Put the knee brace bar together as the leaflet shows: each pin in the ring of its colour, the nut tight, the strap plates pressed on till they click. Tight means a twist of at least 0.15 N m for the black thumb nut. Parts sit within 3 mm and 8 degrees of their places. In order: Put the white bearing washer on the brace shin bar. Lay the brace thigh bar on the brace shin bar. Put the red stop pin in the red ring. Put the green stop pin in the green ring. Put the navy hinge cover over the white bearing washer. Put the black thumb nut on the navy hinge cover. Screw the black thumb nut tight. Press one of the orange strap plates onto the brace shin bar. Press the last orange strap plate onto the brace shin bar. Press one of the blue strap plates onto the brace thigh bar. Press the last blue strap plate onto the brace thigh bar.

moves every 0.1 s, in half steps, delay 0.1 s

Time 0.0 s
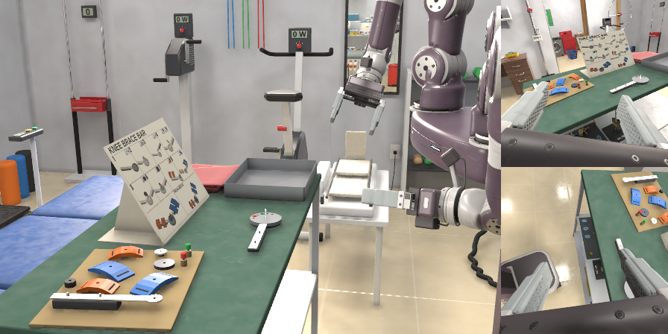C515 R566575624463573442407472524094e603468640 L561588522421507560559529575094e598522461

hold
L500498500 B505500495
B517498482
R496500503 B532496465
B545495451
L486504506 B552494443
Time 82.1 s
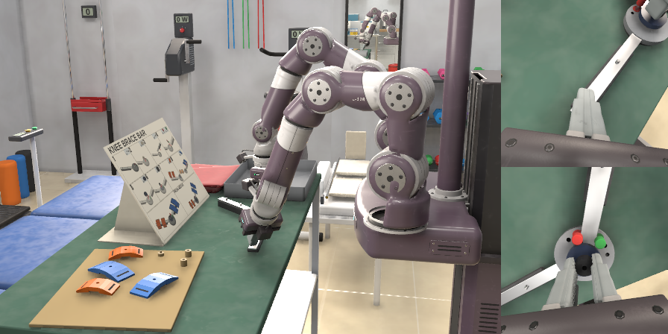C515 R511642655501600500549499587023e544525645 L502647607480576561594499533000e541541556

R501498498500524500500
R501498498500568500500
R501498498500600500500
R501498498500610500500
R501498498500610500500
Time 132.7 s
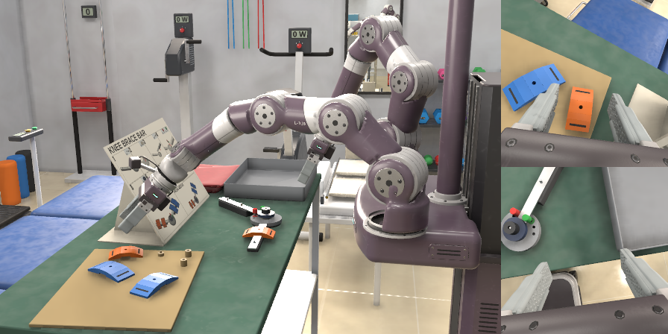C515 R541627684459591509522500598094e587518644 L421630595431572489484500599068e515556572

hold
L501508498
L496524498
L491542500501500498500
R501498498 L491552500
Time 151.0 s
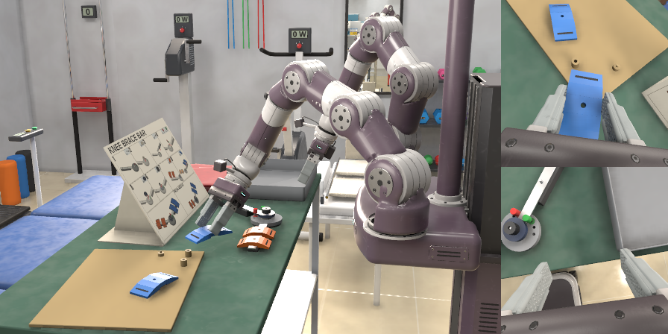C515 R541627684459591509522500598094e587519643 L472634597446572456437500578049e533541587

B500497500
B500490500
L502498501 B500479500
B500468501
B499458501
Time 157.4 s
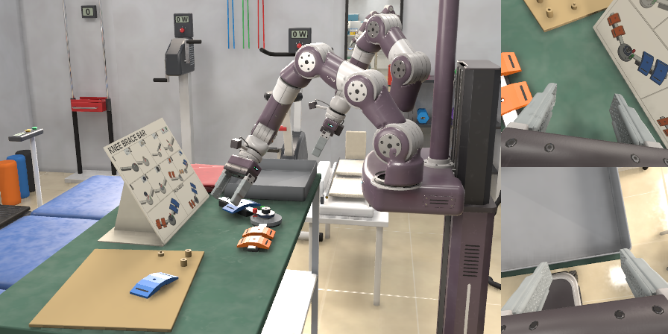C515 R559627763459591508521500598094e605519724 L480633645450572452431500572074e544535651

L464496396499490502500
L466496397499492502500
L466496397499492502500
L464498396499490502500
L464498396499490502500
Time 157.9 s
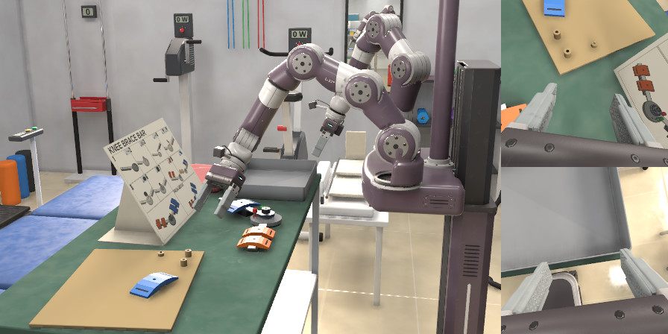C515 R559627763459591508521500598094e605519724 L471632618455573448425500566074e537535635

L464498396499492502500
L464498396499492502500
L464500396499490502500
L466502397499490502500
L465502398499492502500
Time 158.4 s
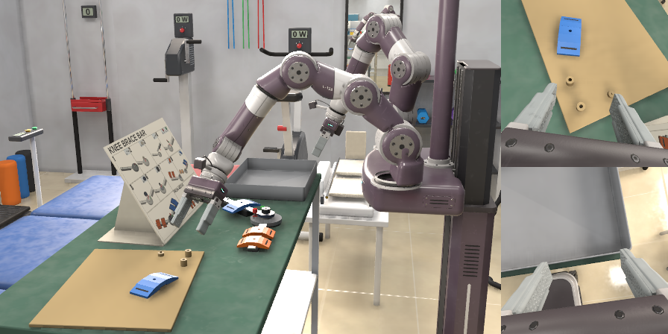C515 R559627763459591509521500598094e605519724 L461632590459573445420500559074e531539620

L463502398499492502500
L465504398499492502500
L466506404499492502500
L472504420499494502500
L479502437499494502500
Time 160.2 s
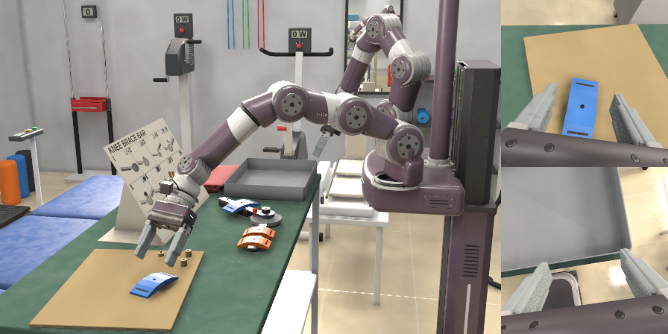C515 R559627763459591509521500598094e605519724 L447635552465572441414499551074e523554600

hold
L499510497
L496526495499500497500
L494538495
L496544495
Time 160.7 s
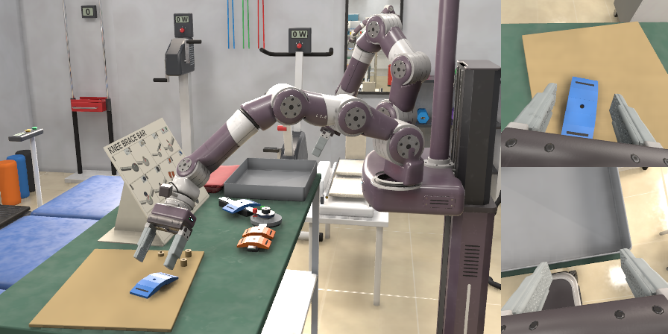C515 R559627763459591509521500598094e605519724 L446638552465572440414500550074e522557600

L499534497
L503522499
L502510501
L502504501
hold
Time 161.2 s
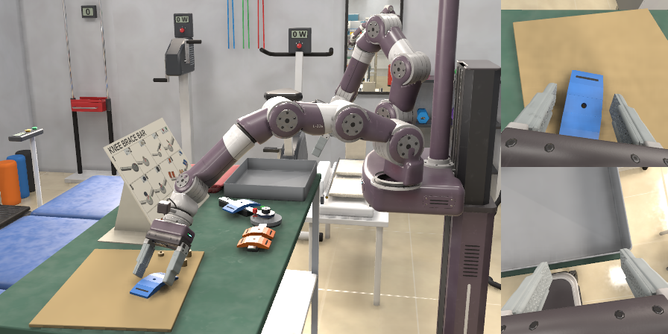C515 R559627763459591509521500598094e605519724 L445646551466573440414501550074e520564599

hold
L502496501
L502496501500500500467
hold
hold
hold
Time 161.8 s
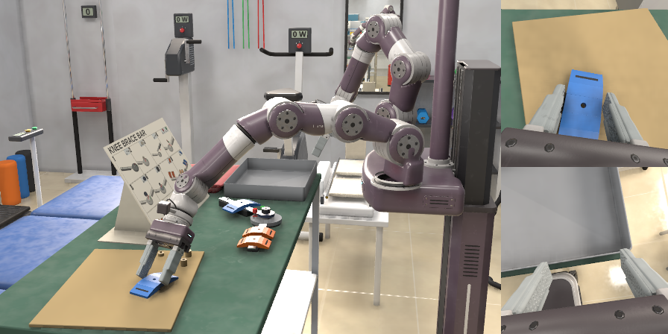C515 R559627763459591509521500598094e605519724 L445646551466573440414501551049e520564599

L502492501
L502480501
L502464501
L504452500
L504452500
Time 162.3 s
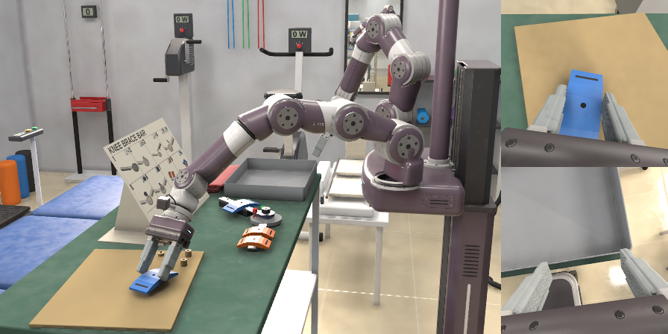C515 R559627763459591509521500598094e605519724 L445643551466573440414501551049e521561600

L502462501
L500476500
L502488501
L503494499
hold
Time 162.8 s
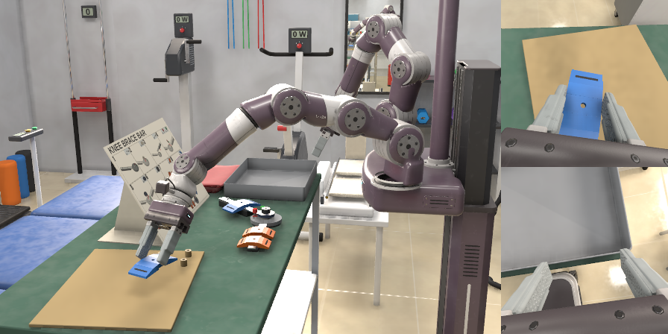C515 R559627763459591509521500598094e605519724 L445635551466573440414501550049e522556600

hold
hold
L504492513500502500500
L509484531
L516474556500504500500
L521468576500506500500
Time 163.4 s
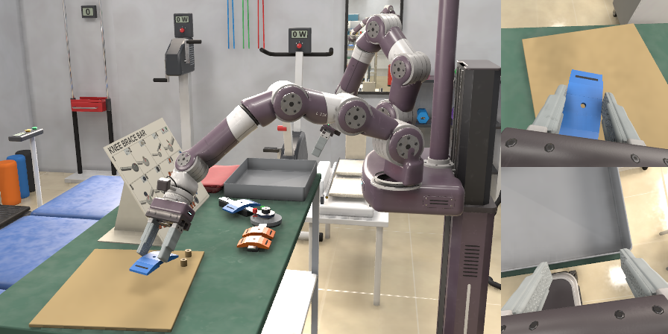C515 R559627763459591509521500598094e605519724 L446633554465572441414501551049e523553602

L526466590500506500500
L526466597501506498500
L527468600501506498500
L527472600501506498500
L527478600501506498500
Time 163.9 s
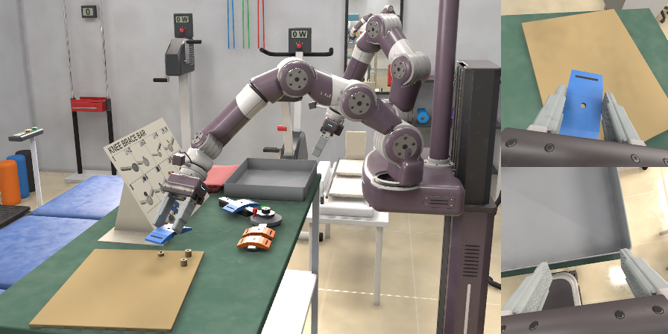C515 R559627763459591509521500598094e605519724 L452624578461572443418501557049e529540614

L528484602502506501500
L528490602502508501500
L528494602501508498500
L527496604501508498500
L527498604501506498500
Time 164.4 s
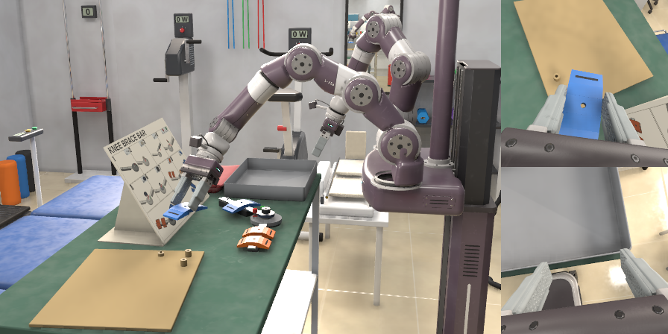C515 R559627763459591509521500598094e605519724 L459621605457572446422500562049e536534628

L528502602500506500500
L528504602500508500500
L528506602503508499500
L527508604503508499500
L527512604502508501500
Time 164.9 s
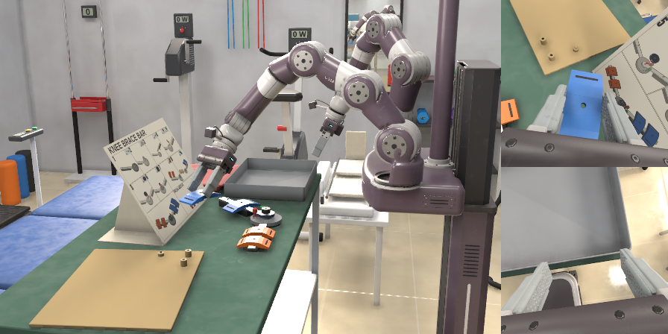C515 R559627763459591509521500598094e605519724 L467621636453572449427500568049e541534645

L528516602500508500500
L527520600500508500500
L527526600503508499500
L526532597503508499500
L527536595500506500500
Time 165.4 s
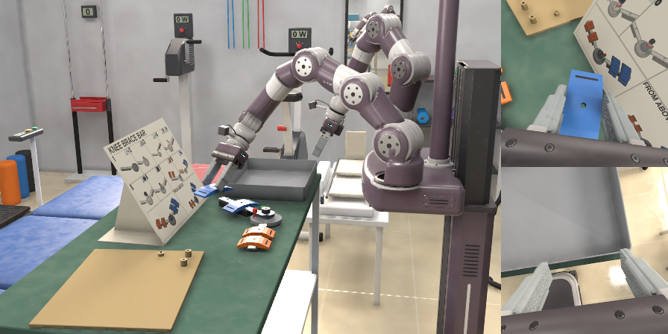C515 R559627763459591509521500598094e605519724 L473626661450572452431500573049e544539657

L525538592500506500500
L523536586502508501500
L520530571
L517526554502506501500
L511518535
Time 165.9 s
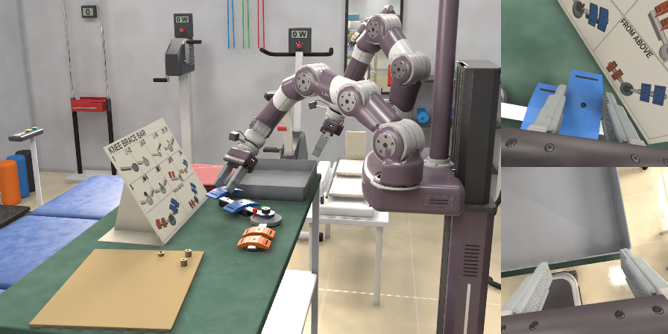C515 R559627764459591509521500598094e605519724 L479636684447572454435500576049e546552671

L507510522
L503504511
hold
L501498498
hold
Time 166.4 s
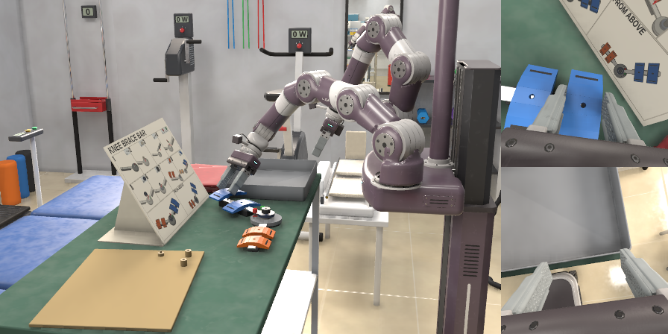C515 R559627763459591509521500598094e605519724 L480639691446572456437500577049e547556674

hold
hold
hold
L503498495
L501498494
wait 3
L502506496
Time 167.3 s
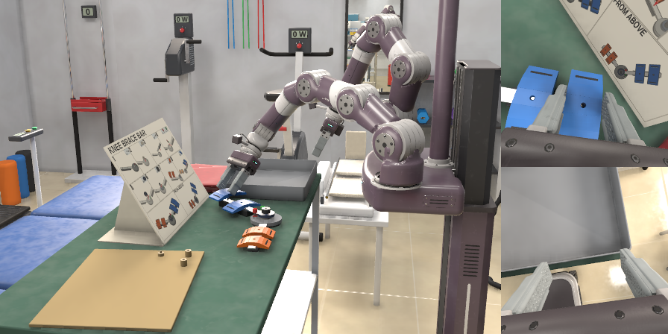C515 R559627763459591509521500598094e605519724 L480639690446572456437500577049e547556674

L502514492499502497500
L501514494
L502512496
L501510498
L501510498
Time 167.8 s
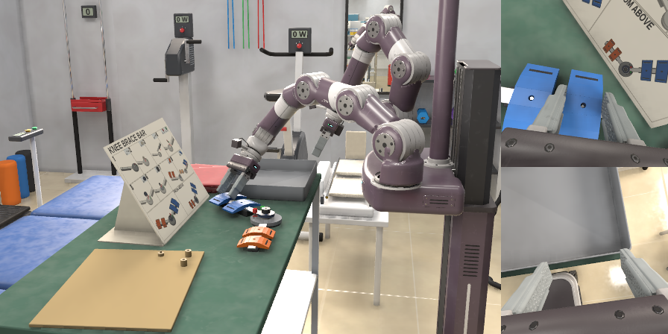C515 R559627763459591509521500598094e605519724 L480642689447572456437501578049e547557674

L501510498
L501510498
L501510498
L501510498500500500500
hold
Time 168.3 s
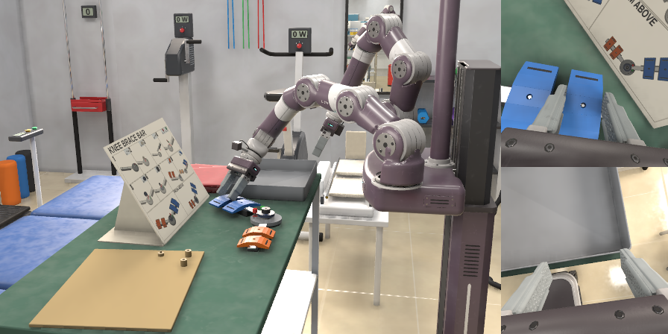C515 R559627763459591509521500598094e605519724 L480644689446572456437501578049e546559674

hold
L501506498
L501502498
L501498498
L501494498
L501492498
hold
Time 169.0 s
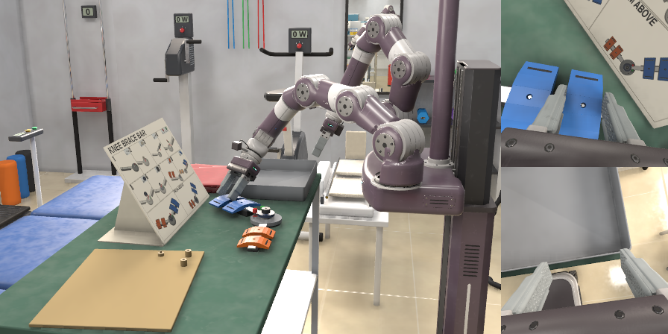C515 R559627764459591509521500598094e605519724 L480644689446572456437501578049e546559674

hold
hold
hold
L504500497
L504502497
L502502496
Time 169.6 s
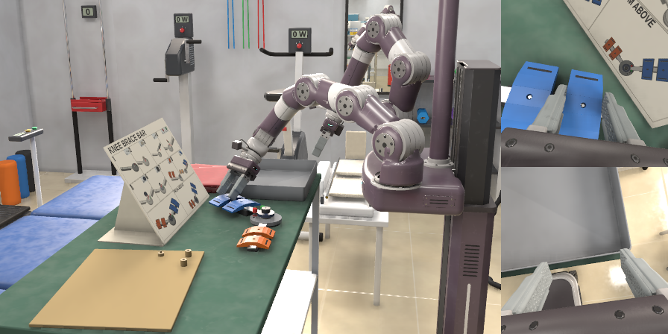C515 R559627764459591509521500598094e605519724 L480643689446572456437501578049e547558674

L502502496500500500514
L502500496500500500510
hold
hold
L501496498
L501486498
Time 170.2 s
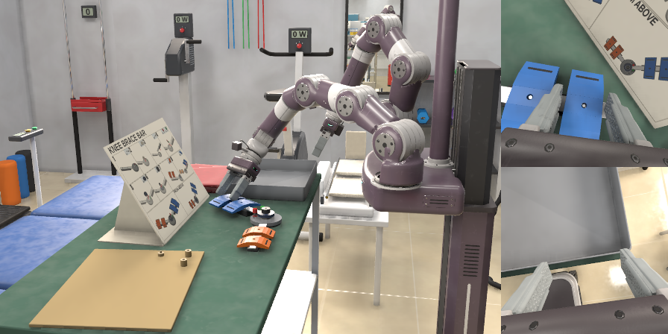C515 R559627763459591509521500598094e605519724 L480644689446572456437501578059e546559674

L504470497500500500535
L511454492
L521440486
L542438470
L561442455
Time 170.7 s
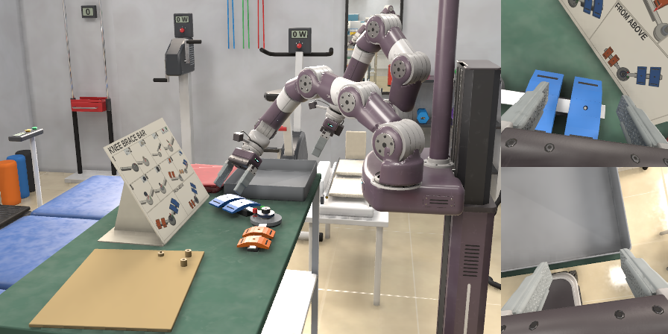C515 R559627763459591508521500598094e605519724 L482635688446572456438501578094e549551672

L569444450
L567448454
L557458460
L543468468
L529478479
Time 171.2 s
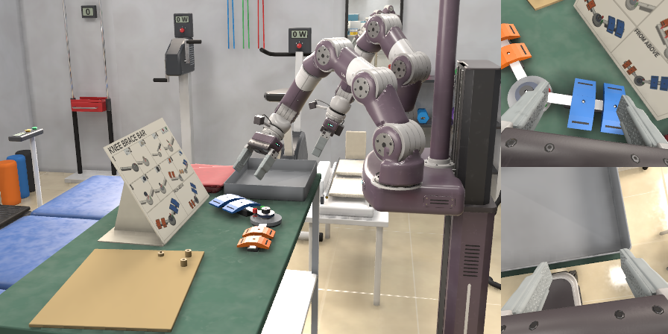C515 R559627763459591508521500598094e605519724 L499620676446572456438501578094e562530662

L519486485
L512492490
L505496494
hold
hold
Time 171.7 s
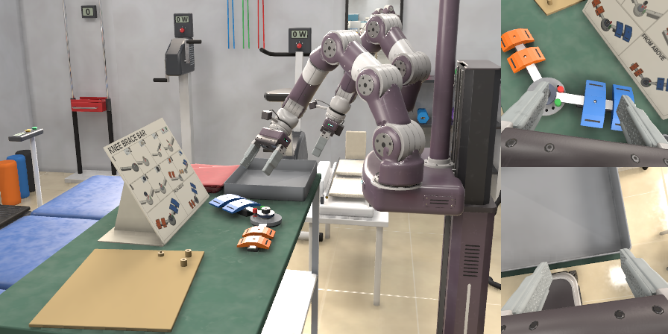C515 R559627763459591509521500598094e605519724 L503618674446572456437501578094e563527660

hold
hold
hold
hold
hold
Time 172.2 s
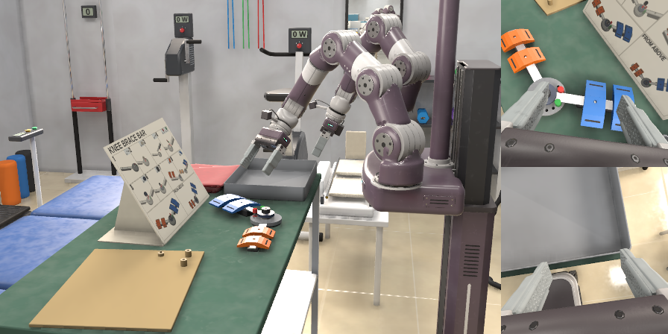C515 R559627763459591509521500598094e605519724 L503617674446572456437501578094e563528660

hold
hold
hold
hold
hold
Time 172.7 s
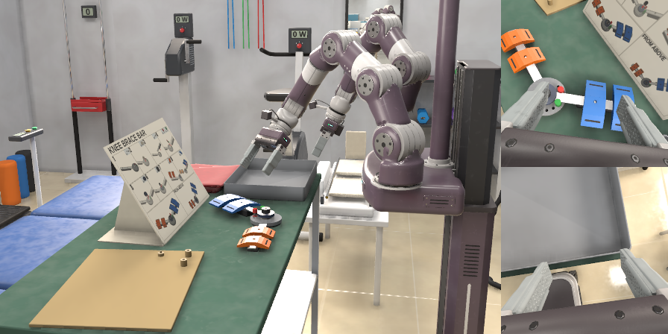C515 R559627763459591509521500598094e605519724 L503617674446572456437501578094e563528660

done
